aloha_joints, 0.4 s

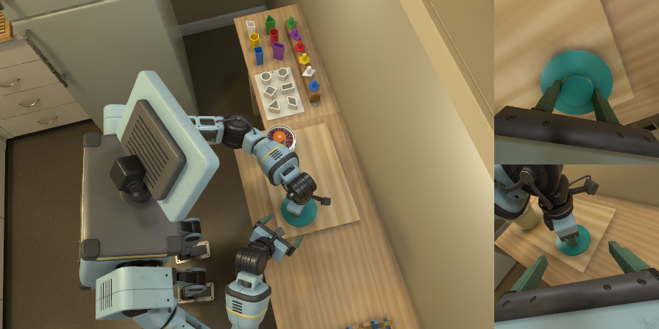R joints 70 40 -44 133 -132 76 26, 480 -89 164, 55 53 -65, 70 -72 0, 110. L joints 94 6 -70 72 -116 99 22, 550 10 41, 0 0 -100, -62 -79 0, 55. Torso joints 416. Base. Camera 418 -425 1456, -2 41 -91, 99 -14 -8
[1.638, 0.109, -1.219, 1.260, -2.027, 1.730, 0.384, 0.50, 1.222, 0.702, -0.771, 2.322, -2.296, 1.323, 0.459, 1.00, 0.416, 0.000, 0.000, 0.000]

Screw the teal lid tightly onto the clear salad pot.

[1.672, 0.129, -1.179, 1.294, -2.001, 1.790, 0.493, 0.41, 1.222, 0.643, -0.802, 2.310, -2.343, 1.315, 0.462, 1.00, 0.416, 0.000, 0.000, 0.000]
